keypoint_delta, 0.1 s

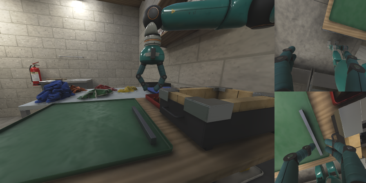R 54 55 358, 0 100 1, 100 0 -6, 24, tips 0 -21 146, 12 20 146, -12 20 147. L -414 -95 -74, 0 100 0, 90 0 44, 126, tips 0 75 145, 12 -74 147, -12 -74 147. Base. Head -26 12. Camera 208, 0 20 98, 100 0 0

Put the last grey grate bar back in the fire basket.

R466542497501501491501501510t500501500i500500500m500500500 L500500500500500500500500500 B500500500 E500500
